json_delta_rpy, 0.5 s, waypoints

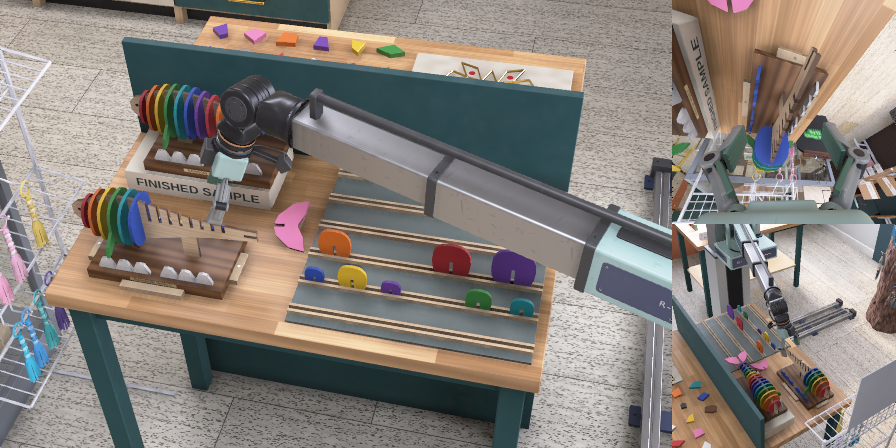R 992 -249 151, 34 12 -93, -33 95 0, 91. Base. Camera 412 955 1384, 20 -68 -70, -97 -25 -4

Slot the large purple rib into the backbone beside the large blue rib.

{"arm": {"position": {"x": -207.2, "y": -20.5, "z": -4.4}, "rotation": {"roll": -0.4, "pitch": 1.9, "yaw": 29.2}}, "base": {"forward": 0.0, "left": -0.1, "turn_left": 0.0}}
